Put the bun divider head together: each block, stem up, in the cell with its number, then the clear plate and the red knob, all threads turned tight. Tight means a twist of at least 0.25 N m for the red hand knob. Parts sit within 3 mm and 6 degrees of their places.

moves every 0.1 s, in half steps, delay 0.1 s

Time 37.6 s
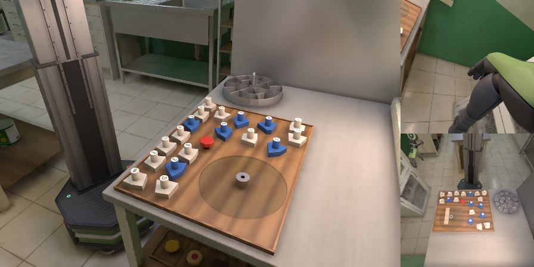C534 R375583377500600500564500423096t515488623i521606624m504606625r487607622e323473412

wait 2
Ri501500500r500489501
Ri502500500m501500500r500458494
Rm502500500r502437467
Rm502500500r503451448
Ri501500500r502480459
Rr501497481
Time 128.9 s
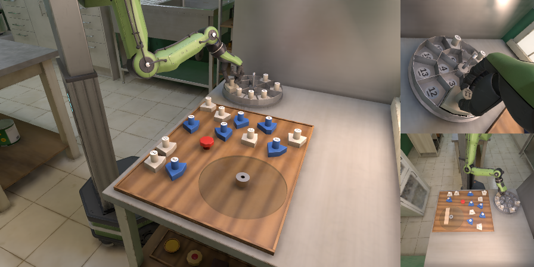C534 R536623532502600500599498513016t515532623i524562625m506562625r490543556e452587485

R500526500503500501500
R500522500
R499512498
hold
hold
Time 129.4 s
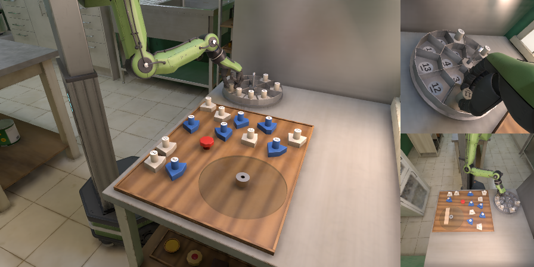C534 R536628532502600502599498513016t515532623i524562625m506562625r490543556e451588485

Rt500507498i499496499m500496499
Rt500501500i500499500m500499500
R500502500t500499500i500501500m500502500
Rt500498500i500503500m500503500
Rt500497500i500504500m500504500
hold
Ri500502500m500503500r500499502
Rt500498500r500498506
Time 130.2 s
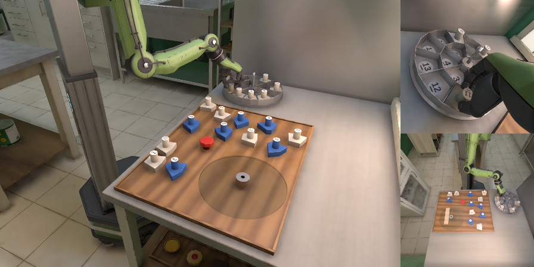C534 R536628532502600502599498513024t515528624i524567625m506567625r490543556e450588485

R499484498i500501500r500497507
R496456493497504499500r500499506
R486444475497512499500i500501500r500500504
R472452447501524502500
R461468425502532503500t500499501
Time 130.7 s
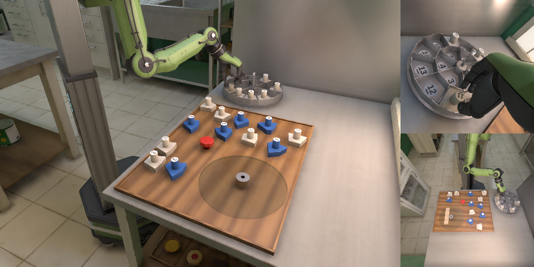C534 R534620528502600501600498507027t515526624i524568625m506568625r490541565e451585478

R457484420502536503500
R460496421502536503500r500499501
R461500423501536504500
R462498427499536503500
R458498429499536503500
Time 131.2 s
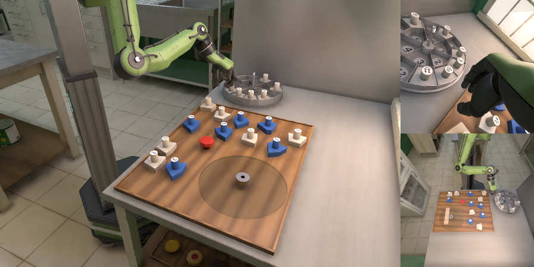C534 R523617507500600502597501474029t515525625i524568625m506568625r490540566e447574457

R457498430498536501500
R457496430498536501500
R456496433497538499500
R456496436496538498500
R454498437496536498500
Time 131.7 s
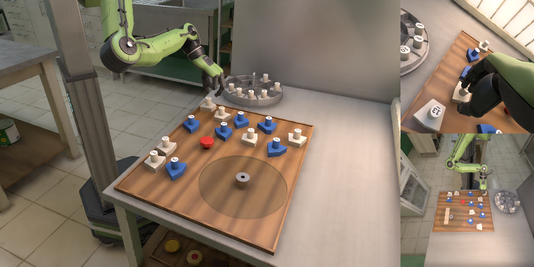C534 R511616488500600501582501443029t515525625i524568625m506568625r490540566e446559441

R452498438495536496500
R451500436495536496500
R452502438494536494500
R455502443494532494500
R459500453496528493500
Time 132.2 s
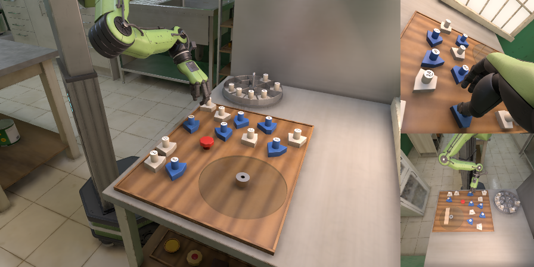C534 R499616472504600497559495420029t515525625i524568625m506568625r490540566e445546432

R471500466497520495500
R486500485
R496500498498502501500
hold
hold
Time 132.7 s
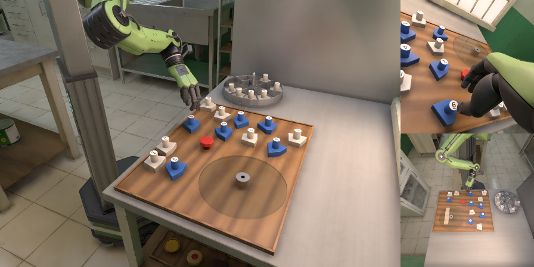C534 R494616466506600494549492413029t515525625i524568625m506568625r490540566e445543430

R500524500502500503500t500497500i500503500m500503500
R501546502507502507500
R501552502507502507500
R501544502506500506500
R501536502505500504500
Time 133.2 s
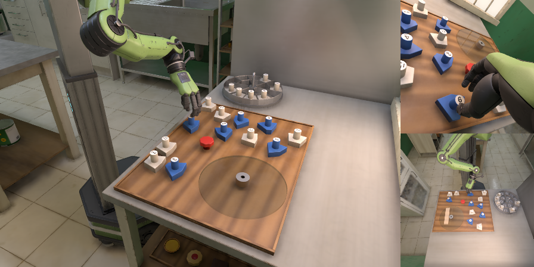C534 R494625466502600498549497413034t515522625i524571625m506571625r490540566e439550434

R500528500504500502500
R500516500501500502500
hold
R498500501500500500500
hold
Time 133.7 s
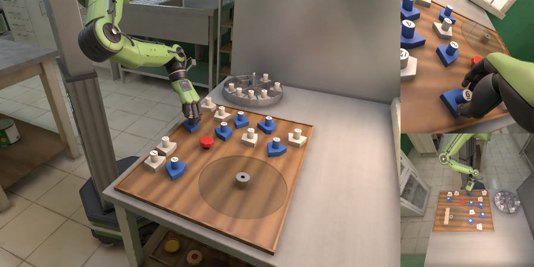C534 R494630466499600500549500413034t515522625i524571625m506571625r490540566e437553436

Rt500506500i500496500m500495500
Rt500507500i500490500
Rt500507500i500495500m500495500
Rt500506500i500494500m500494500
Rm500495500
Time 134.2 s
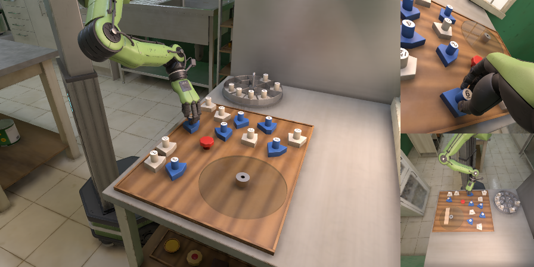C534 R494630466500600500549500413020t515530625i524564626m506565626r490540566e437552436

Rt501506498i499496499m500498499r500500499
Rt502512496i499494498m500496498r500500497
Rt502513496i499494498
R501494502t501513496i499492498m500495498r500500497
R499468503495500496500t501514495i498491497m500494497r500500497
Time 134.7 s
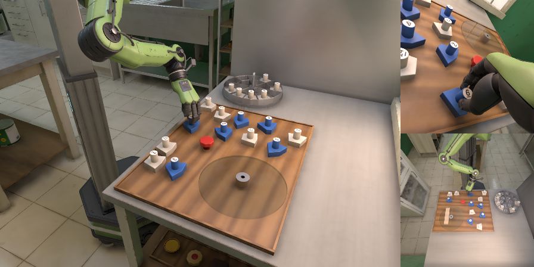C534 R494629466500600500549500413016t515532624i524563626m506563625r490540563e438552435

R501438504493500493500r500500497
R514418510488498489500t502515495i498490497m499493497r500500497
R533416517486498490500t502516495r500501497
R565438522487496492500
R592466523489496495500
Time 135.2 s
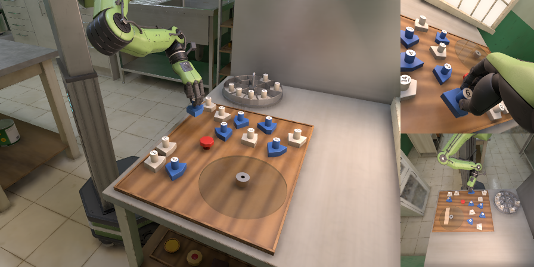C534 R501611469508599490550488414016t514532624i524562625m506562625r490541558e448549434

R607486521r500501498
R610494519496496501500
R611492516497496502500
R608486515499496503500i499490497r500501499
R608482515499498503500
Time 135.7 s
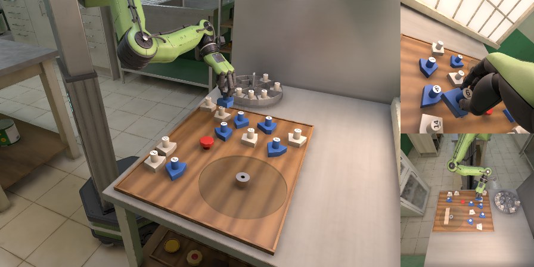C534 R530608474507599487552485416016t514532624i524562625m506562625r490542556e461564448

R609478512501496504500
R609478510502496506500
R607478506504496507500
R596480504504496507500
R576482503505496504500
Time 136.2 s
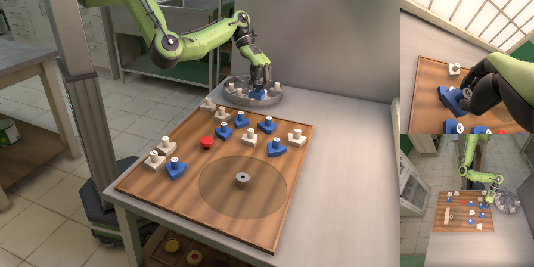C534 R558602477501599489556491417015t514532624i525562625m506562624r490543556e480567465

R543488500
hold
R499498498
hold
hold
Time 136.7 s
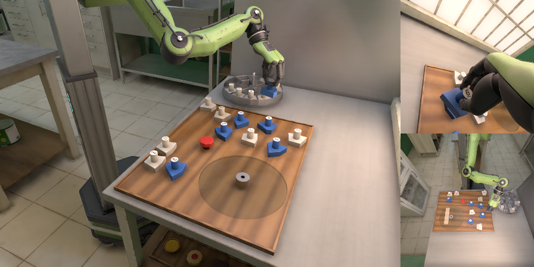C534 R563601477500600491556492418015t514532624i525562625m506562624r490543556e484566468

Ri497489496m500494498r500501500
B500500504
B500500516
B500500532
R501500504 B500500548
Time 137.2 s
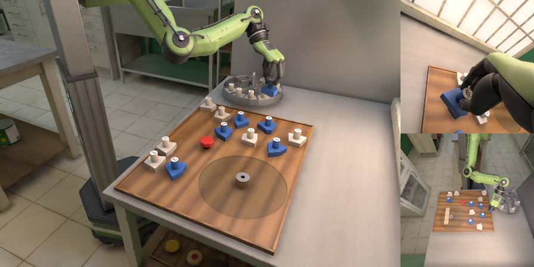C534 R566601484501600491560492420015t514532624i524562625m506562625r490543556e487566471

B500500560
R501498504 B500500567
B500500569
B500500567
B500500560
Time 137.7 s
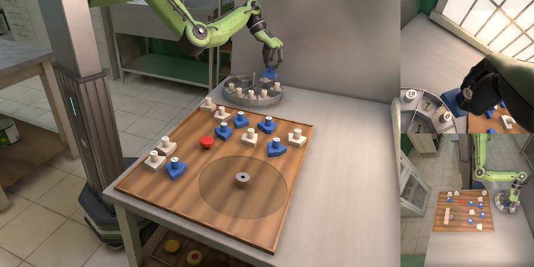C534 R573601525503600491577492437015t514532624i524562625m506562625r490544556e500567493

B500500549
R499500498500500500500 B500500535
B500500518
hold
R501500497
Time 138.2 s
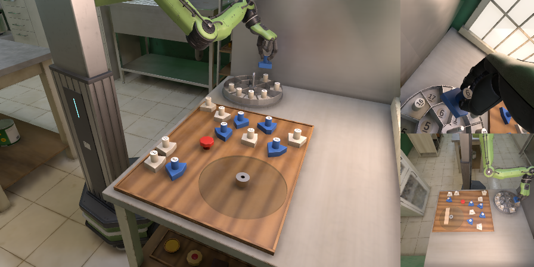C534 R573601544504600492584492446015t514532624i524562625m506562625r490544556e504567504

hold
hold
hold
R496522491502502496500
R495546482506504494500
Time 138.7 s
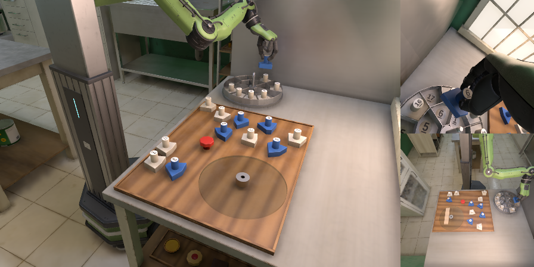C534 R573603543505600492583492445015t514532624i524562625m506562625r490544556e503567503

R497564481508504497500
R500568488507502500500
R499562496506500501500
R499546498506500501500
R499524498
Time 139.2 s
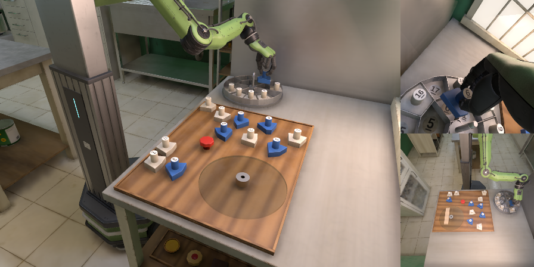C534 R573619540505600498582495444015t514532624i524562625m506562625r490544556e498570501

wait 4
R501498502
hold
R499498503
hold
hold
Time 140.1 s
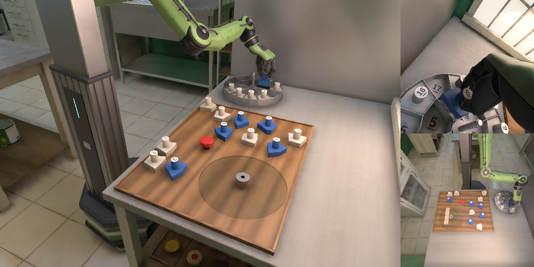C534 R573619540505600499582495444015t514532624i524562625m506562625r490544556e498570501

Ri498488496m501495498
R500502500498500501500
R500508500
R500512500501500502500
R500514500
R501518497501500502500
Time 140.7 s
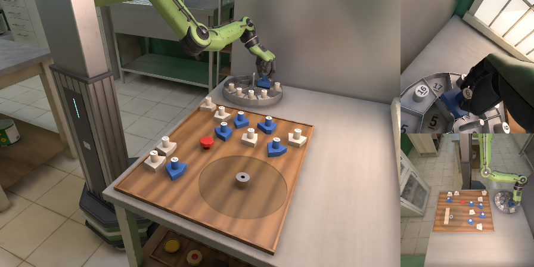C534 R573621540504600499582496444015t514532624i524562625m507562625r490544556e498571502

R501524497501500502500
R500528500503500501500
R500524500503500501500
R500518500501500502500
hold
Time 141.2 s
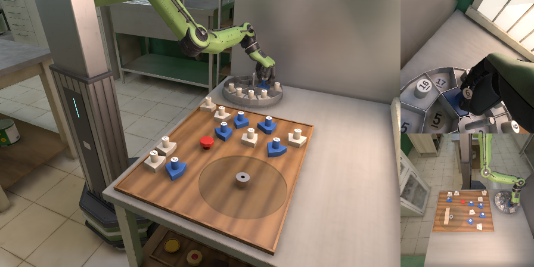C534 R573628540502600501583498444016t514532624i524562625m507562625r490544556e497572503

hold
hold
Rt501508498i499494498m500498499
Rt499500500i500499500m500499500
Rt500499500i500502500m500501500
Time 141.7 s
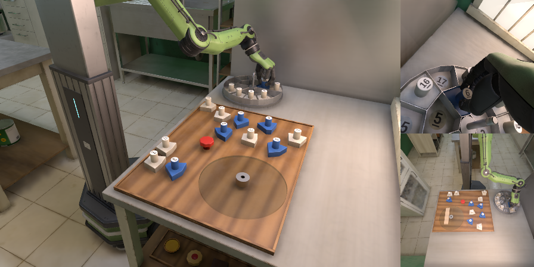C534 R573628540502600501583499444017t514531624i524562625m507562625r490544556e497572503

Rt500498500i500503500m500503500
Rt500497500i500504500m500504500
Rt500497500m500504500
Ri500503500r500499502
Rt501498500r500499505
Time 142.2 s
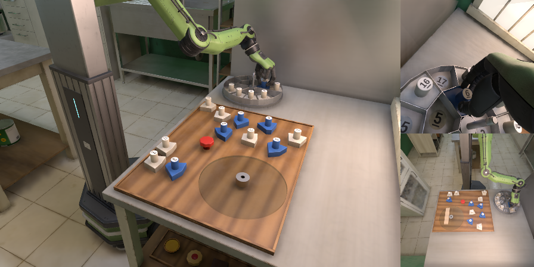C534 R573628540502600501583499444026t514527624i524567626m507567625r490543556e497572503

Rr500499505
Rr500499505
R500484500499500498500r500499505
R500454500495500496500r500498504
R506428494493498493500r500499503
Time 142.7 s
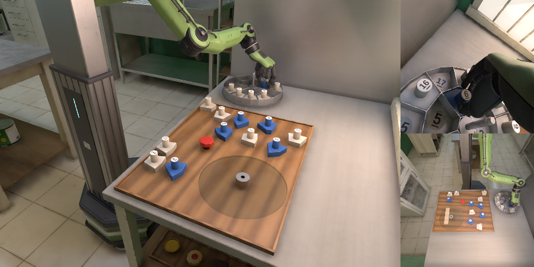C534 R574624540503600499583497444028t515526624i524568626m507568625r490541565e497571502

R515418486490494488500
R531438468487488484500
R551476443488480482500
R563506425491474479500
R566518418491470479500
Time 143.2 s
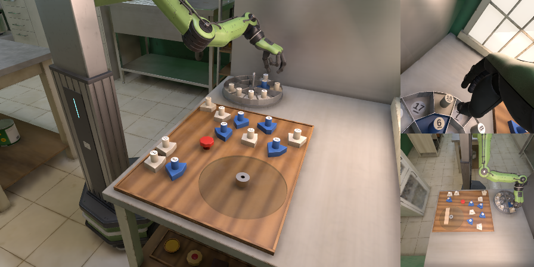C534 R584612529519598491588479457028t515526624i524568626m507568625r490540566e501562490

R562518416495468482500
R556516418496468483500
R550512419498468487500
R542508418499470491500
R533504411498470494500
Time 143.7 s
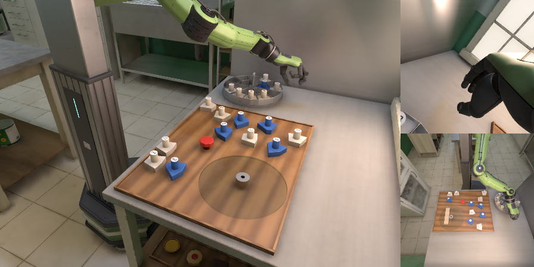C534 R599616507533594496593466484028t515526624i524568626m507568625r490540566e502550476

R524500405499470498500
R511500400497472502500
R497500397496476508500
R482500397495480511500
R472502399493484514500
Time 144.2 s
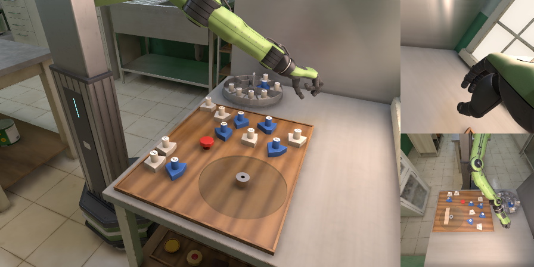C534 R601617480530595500595470508028t515526624i524568626m507568625r490540566e504537468

R461502401490486518500
R455502403489490519500
R452502405487492520500
R447500408487492520500
R451496418487492520500
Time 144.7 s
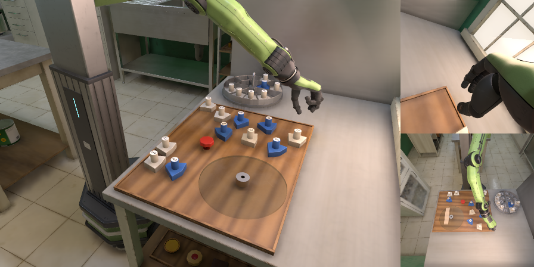C534 R588618453513599493597489520028t515526624i524568626m507568625r490540566e503528464

R457490428490494518500
R470490450493496512500
R486494478496498505500
R497498495
hold
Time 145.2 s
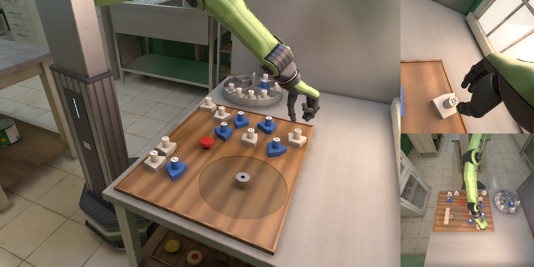C534 R581616442504599488597499524028t515526624i524568626m507568625r490540566e503525462

R498500501500500500500
R498500501
R498510501499500496500t500497500i500503500m500504500
R498530501497500488500
R498544501493502483500t500497500
R498548501493502483500
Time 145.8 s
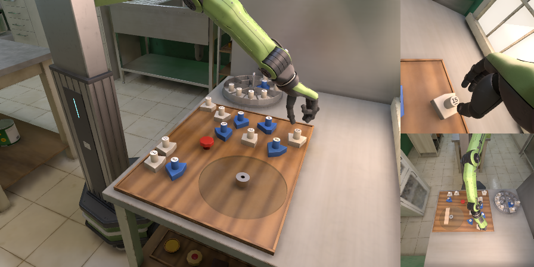C534 R581620442510599486597494524033t515523624i524571626m507571625r490540566e500531462

R500542500496500486500
R498534501498500489500
R498522501498502494500
R498510501
hold
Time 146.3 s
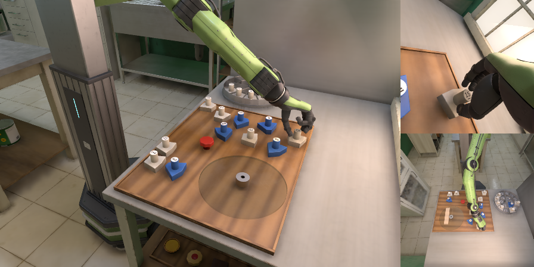C534 R582629442519597483596485523035t515522624i524571626m507572625r490540566e496542464

hold
Rt500505500i500495500m500496500
Rt500511500i500494500m500489500
Rt500505500i500494500
Rt500504500i500494500m500495500
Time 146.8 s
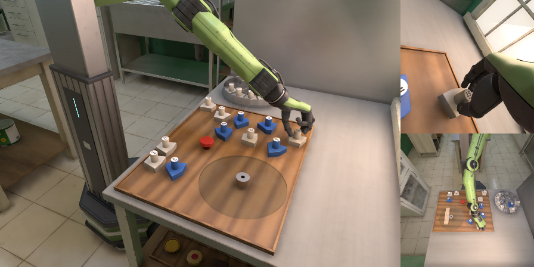C534 R581629442519597483596485523022t515529624i524566626m507565625r490540566e496542464

Rt500502499i499498499m499500499
R500500500t501509498i499497499m499498499r500500498
Rt501513496i499496498m499495497r500500497
Rt501510497m500495498r500500497
R500494500i499495499m500494498r500500497
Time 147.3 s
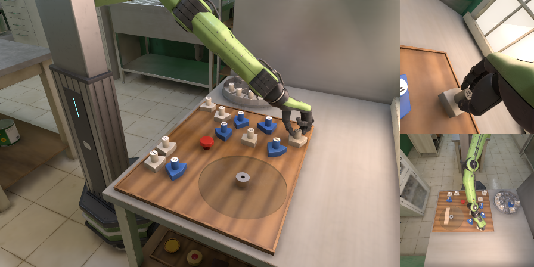C534 R582629442519597483596485523017t515532624i523563625m506563625r490541564e496542464

R502474499502500506500t500509498r500500497
R504452499503498512500r500500497
R512430504507498517500r500500497
R520424516509498521500
R534438545508494512500t500511496r500501497
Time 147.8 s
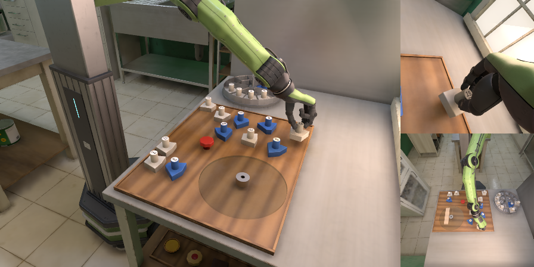C534 R583618442510599487597494523017t515531624i523562625m506563625r490541559e503526463

R545460573506490501500t500513496i500494498m500494498
R548476588504488492500t500514496m500493498
R541488595505488489500t500515496i499493498m500492497r500501499
R530496600504488488500t500512496i499495498m500493497
R524498602504488488500t500509497i499496499m500494498r500501499
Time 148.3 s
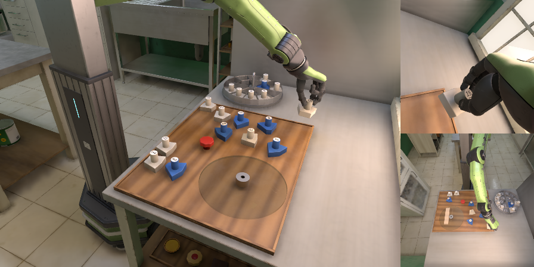C534 R594610464512599493594491532016t515532624i524562625m506563625r490542556e509521467

R518500603504488488500
R510500606503488486500m500495498
R503500606505488485500
R497498605505490485500
R491496604503490486500t501511497m500494498
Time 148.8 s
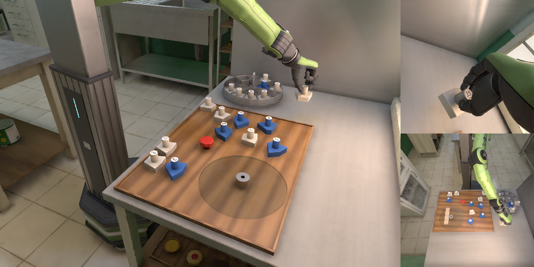C534 R598610492525597498588478541017t514531624i524562625m506563625r490543555e509525468

R488494606503492486500t500510497m500495498
R481494606501494487500
R475494605501494487500
R469492602500496488500
R462494599498498489500
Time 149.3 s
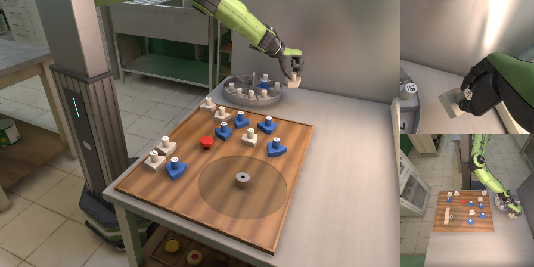C534 R593609520537593500582468546017t514531624i524562625m506563625r490543555e506535469

R455496596497500492500t501511497m500494498
R450498595497502495500t501510498
R444500594494504499500
R439502590491506504500
R437504587489506509500
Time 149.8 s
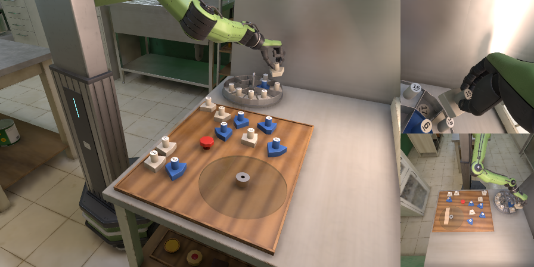C534 R580608545540591495582466546017t515531624i524562625m507563625r490543555e498557479

R438504584490504514500t501512496
R448504577491500515500t501514495i499495498m499493497
R459504565493498514500t501512496
R476502537t500509498i499496499m500494498
hold
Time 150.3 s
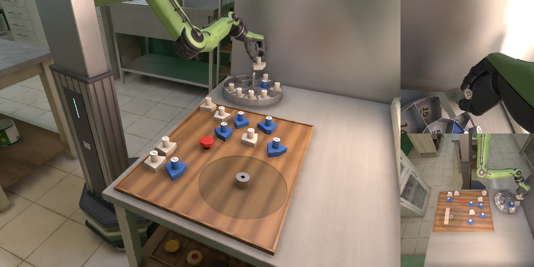C534 R567609565530595487586480547016t515531624i523562625m506563625r490543555e492573497

Rt500510497
R500502500
B500500499
B500500490
B500500475
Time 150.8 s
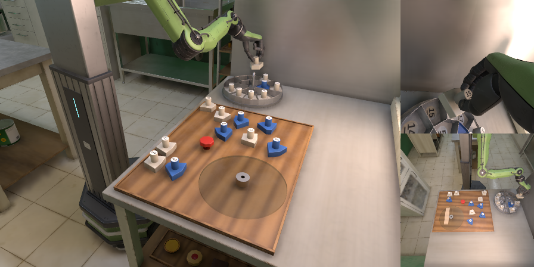C534 R566609565529595487586480547017t515531624i523562625m507563625r490543555e492573496

R499500496500502500500 B500500465
B500500468
B500500484
R499498506
hold
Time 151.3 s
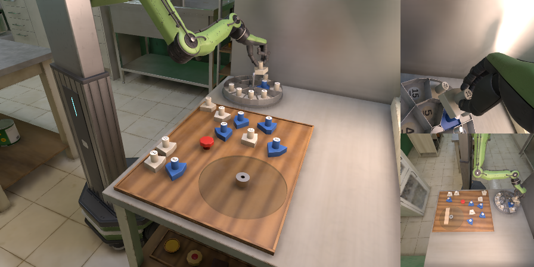C534 R568609549528595484590480538017t515531624i523562625m507563625r490543555e488573489

hold
hold
hold
hold
R500500500
